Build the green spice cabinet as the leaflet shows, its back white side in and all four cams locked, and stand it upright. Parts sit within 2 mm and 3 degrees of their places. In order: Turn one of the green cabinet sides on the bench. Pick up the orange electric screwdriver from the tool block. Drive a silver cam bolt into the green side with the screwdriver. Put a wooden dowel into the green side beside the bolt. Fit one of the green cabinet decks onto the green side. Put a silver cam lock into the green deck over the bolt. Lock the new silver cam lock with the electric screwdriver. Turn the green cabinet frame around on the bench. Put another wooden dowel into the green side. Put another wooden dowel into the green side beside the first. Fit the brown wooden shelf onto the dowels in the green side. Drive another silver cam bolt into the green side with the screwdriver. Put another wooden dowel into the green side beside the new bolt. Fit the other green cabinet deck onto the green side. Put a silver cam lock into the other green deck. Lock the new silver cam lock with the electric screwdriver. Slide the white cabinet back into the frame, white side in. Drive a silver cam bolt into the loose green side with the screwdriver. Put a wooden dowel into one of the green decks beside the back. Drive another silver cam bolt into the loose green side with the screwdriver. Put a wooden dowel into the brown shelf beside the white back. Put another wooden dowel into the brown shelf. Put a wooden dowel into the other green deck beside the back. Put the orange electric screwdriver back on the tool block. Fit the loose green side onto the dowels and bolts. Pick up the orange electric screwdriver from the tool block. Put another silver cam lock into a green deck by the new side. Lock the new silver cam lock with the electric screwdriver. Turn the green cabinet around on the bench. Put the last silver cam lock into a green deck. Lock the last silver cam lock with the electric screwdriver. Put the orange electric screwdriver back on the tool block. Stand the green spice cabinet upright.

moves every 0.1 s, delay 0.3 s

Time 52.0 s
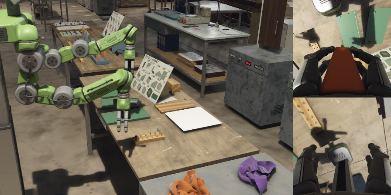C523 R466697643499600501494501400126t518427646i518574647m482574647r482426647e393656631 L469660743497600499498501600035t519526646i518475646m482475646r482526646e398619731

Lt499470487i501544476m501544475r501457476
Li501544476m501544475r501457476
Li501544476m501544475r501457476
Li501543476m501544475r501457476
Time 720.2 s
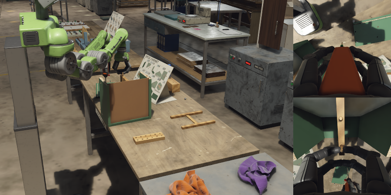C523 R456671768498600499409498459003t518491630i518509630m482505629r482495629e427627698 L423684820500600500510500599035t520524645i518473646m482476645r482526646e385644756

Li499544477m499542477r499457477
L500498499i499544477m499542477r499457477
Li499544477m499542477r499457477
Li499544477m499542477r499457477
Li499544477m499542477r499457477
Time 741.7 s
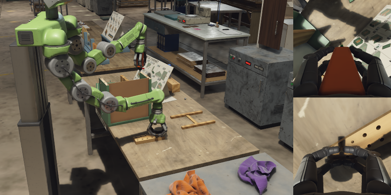C523 R512740686501600500402501518004t518489630i518509630m482506630r482494630e444670648 L485669814500600500537500593035t520524645i518473646m482476645r482526646e432629762

Rt500509494i500485491 Li498544477m498542476r498457477
Li498544477m498542476r498457477
Li498544477m498542477r498457478
Li498544477m498542477r498457478
R499497499 Li498544477m498542476r498457477
R499493499 Li498544477m498542476r498457477
R499487498 Li498544477m498542477r498457478
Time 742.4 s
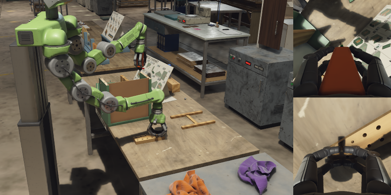C523 R512740686501600500402501518003t518490630i518509630m482506629r482494629e444670648 L485669814500600500537500593035t520524645i518473646m482476645r482526646e432629762

R499480498 Li498544477m498542477r498457478
R499476499 Li498544477m498542476r498457477
R499477499 Li498544477m498542476r498457477
R499481499 Li498544477m498542477r498457478
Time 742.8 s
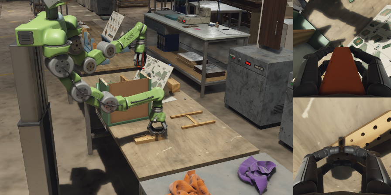C523 R512736686501600500402501518003t518490630i518509630m482506629r482494629e444670648 L485669814500600500537500593035t520524645i518473646m482476645r482526646e432629762

Li498544477m498542477r498457478
Li498544477m498542476r498457477
R499499499 Li498544477m498542476r498457477
Li498544477m498542477r498457478
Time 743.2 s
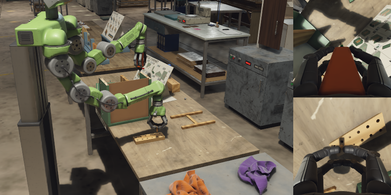C523 R512727686501600500402501518003t518490630i518509630m482506629r482494629e444668648 L485669814500600500537500593035t520524645i518473646m482476645r482526646e432629762

Li498544477m498542477r498457478 B498498502
Li498544477m498542476r498457477 B490493510
Li498544477m498542476r498457477 B479485523
Li498544477m498542476r498457477 B468477535
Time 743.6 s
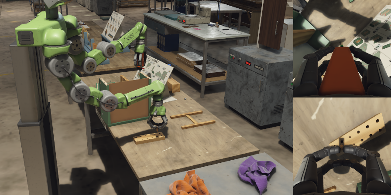C523 R512727686501600500402501518003t518490630i518509630m482506629r482494629e444668648 L485669814500600500537500593035t520524645i518473646m482476645r482526646e432629762

Li498544477m498542477r498457478 B459471543
Li498544477m498542477r498457478 B453467548
Li498544477m498542476r498457477 B452465551
Li498544477m498542476r498457477 B453465551
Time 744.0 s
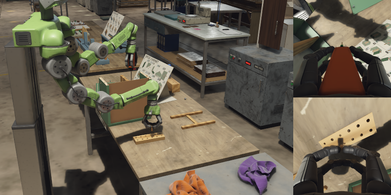C523 R502728689500600500401500510003t518490630i518509630m482506629r482494629e437669646 L464670815500600500529500596035t520524645i518473646m482476645r482526646e417629759

Li498544477m498542477r498457478 B458468547
Li498544477m498542477r498457478 B465474539
Li498544477m498542476r498457477 B474481529
Li498544477m498542476r498457477 B484489517
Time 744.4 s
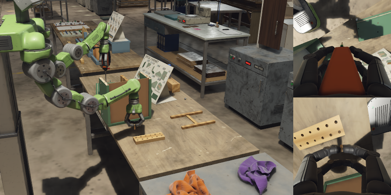C523 R476727691501600500400501495003t518490630i518509630m482506629r482494629e421668639 L419669809500600500514500599035t520524645i518473646m482476645r482526646e384629748

Li498544477m498542477r498457478
Li498544477m498542477r498457478
Li498544477m498542476r498457477
R500500499 Li498544477m498542476r498457477
